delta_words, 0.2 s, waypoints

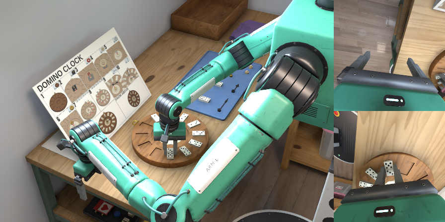R -9 1104 1101, 1 100 -1, -100 1 -1, 23. L -247 1034 894, 0 100 0, 49 0 87, 110. Base. Camera 1155, -1 64 77, 100 2 0

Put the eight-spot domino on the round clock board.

R down 2 close 10 L right 0 B500500500
